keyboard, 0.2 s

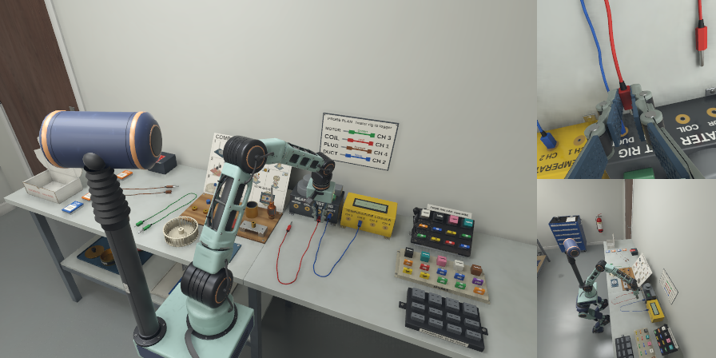R 207 815 1026, 8 98 20, -93 0 36, 13. Base. Camera 909, 0 53 85, 100 0 0

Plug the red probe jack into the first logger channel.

> d45 f1 s5 e1 x13
